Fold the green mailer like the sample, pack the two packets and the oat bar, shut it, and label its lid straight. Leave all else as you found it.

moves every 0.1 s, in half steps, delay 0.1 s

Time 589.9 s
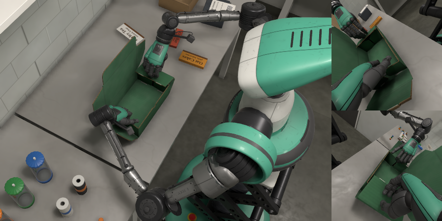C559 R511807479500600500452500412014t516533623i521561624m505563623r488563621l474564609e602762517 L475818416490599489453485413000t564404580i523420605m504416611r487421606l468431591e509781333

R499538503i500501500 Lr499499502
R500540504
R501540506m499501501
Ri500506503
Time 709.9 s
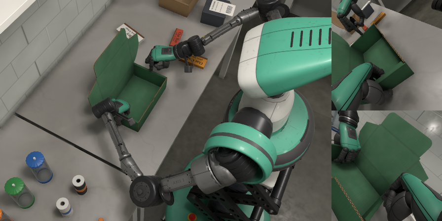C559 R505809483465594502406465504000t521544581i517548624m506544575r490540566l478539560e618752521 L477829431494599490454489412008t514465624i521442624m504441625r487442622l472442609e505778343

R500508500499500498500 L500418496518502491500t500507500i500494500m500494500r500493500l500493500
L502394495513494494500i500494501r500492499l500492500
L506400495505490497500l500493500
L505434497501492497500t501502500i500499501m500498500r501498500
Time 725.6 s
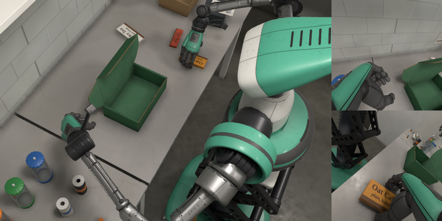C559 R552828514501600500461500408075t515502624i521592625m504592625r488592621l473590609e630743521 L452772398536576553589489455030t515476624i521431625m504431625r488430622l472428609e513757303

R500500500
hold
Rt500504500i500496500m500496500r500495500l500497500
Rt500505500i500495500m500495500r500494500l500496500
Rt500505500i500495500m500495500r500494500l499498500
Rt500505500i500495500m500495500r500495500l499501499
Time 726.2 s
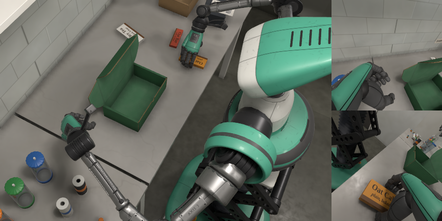C559 R551828514500600500461500408067t516506624i521587625m504588625r488587621l474584611e630743521 L452772398536576553589489455030t515476624i521431625m504431625r488430622l472428609e513757303

Rt499505500i500495500m500495500r500495500l499503498
Rt499505500i500495500m500495500r500495500l499503498
Rt500505500i500495500m500495500r500495500l499508498
Rt500505500i500495500m500495500r500495500
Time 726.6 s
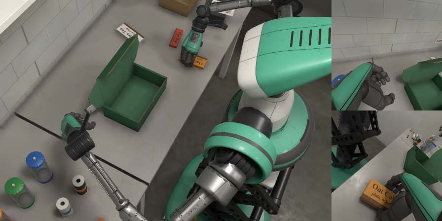C559 R551828514500600500461500408056t515511624i521581625m504583625r488581621l473583611e630743521 L452772398536576553588489455030t515476624i521431625m504431625r488430622l472428609e513757303

Rt500499500i501500500m500495500r500500501
Ri500501500m500495500r500501500
Rm500498500
Rt500506500i500497500m500500499r500499500
Rt501511500i500495500m500499500
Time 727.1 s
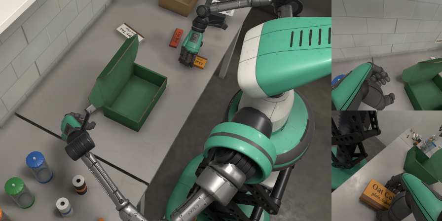C559 R551828514500600500461500408055t515510624i521580625m504579625r488580621l472590609e630743521 L452772398536576553589489455030t515476624i521431625m504431625r488430622l472428609e513757303

Ri500495500
Rt500509499m500497499r500499500
Ri500494499r500498500
Rm500497499
Rm500497500
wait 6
R500482500
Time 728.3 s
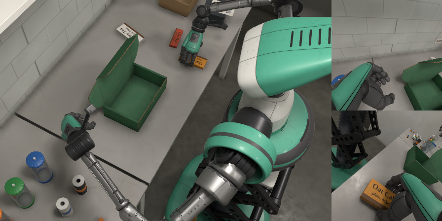C559 R551828514500600500461500408051t515512624i521578625m504579625r488579622l472590609e630743521 L452772398536576553588489455030t515476624i521431625m504431625r488430622l472428609e513757303

R500462500
R498428501
R499412494500502500500
R491428469500514500500
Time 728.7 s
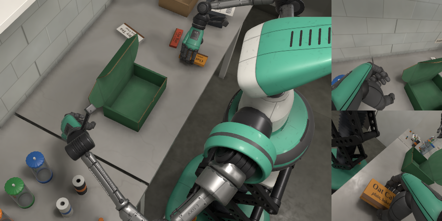C559 R551821514500600500461500408051t515512624i521578625m504579625r488579622l472590609e632741520 L452772398537576553588489455030t515476624i521431625m504431625r488430622l472428609e513757303

R486462438500528500500
R480482421499538498500
R480486417499540498500
R481488418500540500500
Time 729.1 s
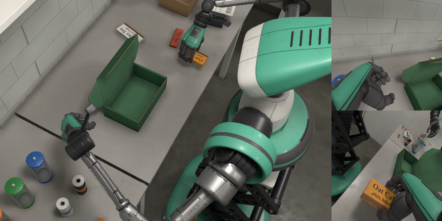C559 R549811504501600501447501416051t515512624i521578625m504579625r488579622l472590609e638739519 L452772398537576553588489455030t515476624i521431625m504431625r488430622l472428609e513757303

R481488418500540500500
R481486418500540500500
R479486419500540500500
R475486421500540500500
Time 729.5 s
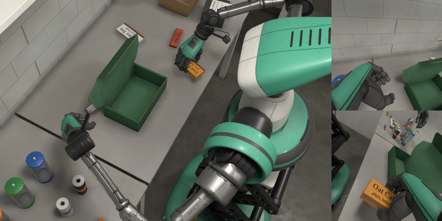C559 R545809488501600501426501433051t515512624i521578625m504579625r488579622l472590609e640738518 L452772398537576553588489455030t515476624i521431625m504431625r488430622l472428609e513757303

R469486426498540501500
R454486438498542501500e445510515
R441488451500542500500e422510518
R429488459500540500500
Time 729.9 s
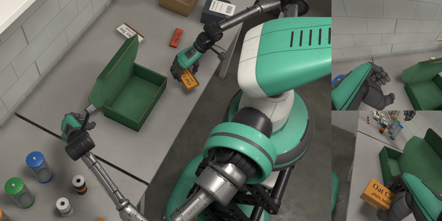C559 R539806473501600500410501456051t515512624i521578625m504579625r488579622l472590609e634740520 L452772398536576553588489455030t515476624i521431625m504431625r488430622l472428609e513757303

R425488461500540500500
R425488461500542500500
R426486458500542500500
R426488458500540500500
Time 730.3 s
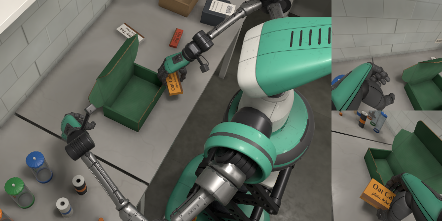C559 R524804465501600500402501482051t515512624i521578625m504579625r488579622l472590609e614743522 L452772398536576553589489455030t515476624i521431625m504431625r488430622l472428609e513757303

R426488458501540502500
R427488460501540502500e390510469
R426488462501540502500e395506462
R423500479500532500500e412506460
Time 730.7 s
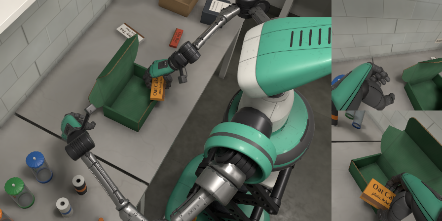C559 R509801457501600499400501510051t515512624i521578625m504579625r488579622l472590609e592747518 L452772398536576553589489455030t515476624i521431625m504431625r488430622l472428609e513757303

R420516496500522500500
R428544517500512500500
R442568523
R466594521
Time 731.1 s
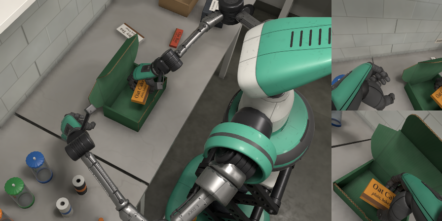C559 R494804455501600499404501527051t515512624i521578625m504579625r488579622l472590609e577749511 L452772398536576553589489455030t515476624i521431625m504431625r488430622l472428609e513757303

R486602511e496540487
R499582503
R503548501
R502526499
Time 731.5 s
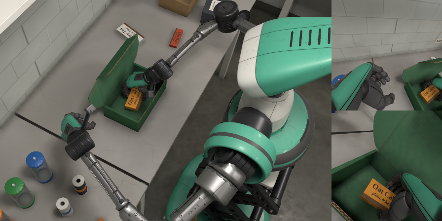C559 R489822458501600499404502527051t515512624i521578625m504579625r488579622l472590609e575756508 L452772398537576553589489455030t515476624i521431625m504431625r488430622l472428609e513758303

R503522501t500507500i500497500m500498500
R503516501t500502500i500499500m500499500
Rt500499500i500501500m500501500r500501500
Rt500499500m500502500r500502500l500501499
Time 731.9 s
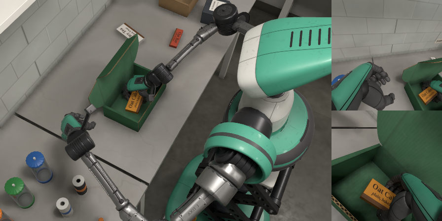C559 R489827458501600499404501527052t515512624i521578625m504578625r488579622l472590609e576759507 L452772398536576553589489455030t515476624i521431625m504431625r488430622l472428609e513758303

Rt500499500i500502500m500503500r500503500l500502499
Rt500498500i500503500m500504500r500503500l500504499
Rt500495500i500508500m500508500r500507500l499507497
Rt500494500i500511500m500510500r500508500l499507497
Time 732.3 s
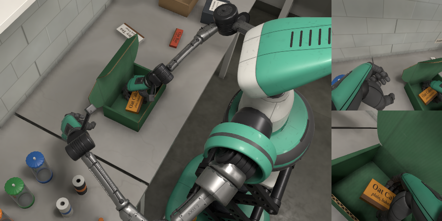C559 R489827458500600499404500527056t515509624i521580625m504580625r488581622l473590609e576759507 L452772398536576553589489455030t515476624i521431625m504431625r488430622l472428609e513758303

Rt500497500i500511500m500510501l500503499
Ri500508500m500507501l500500501
Ri500502500m500506501l501497501
Ri500497500l500496502
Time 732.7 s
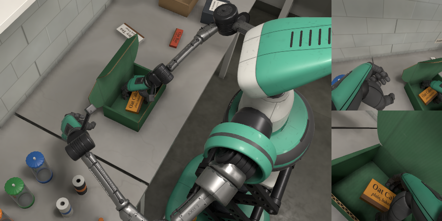C559 R489827457500600499404500527070t515505624i521592625m504588625r488589622l472596607e576759507 L452772398536576553589489455030t515476624i521431625m504431625r488430622l472428609e513758303

Ri500496500l500496502
hold
hold
Rm500503500
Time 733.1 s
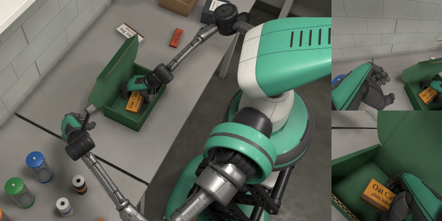C559 R489827457500600499404500527069t515505624i521589625m504590625r488589622l472591609e576759507 L452772398536576553589489455030t515476624i521431625m504431625r488430622l472428609e513758303

hold
Rm500502501
hold
Rm500500501
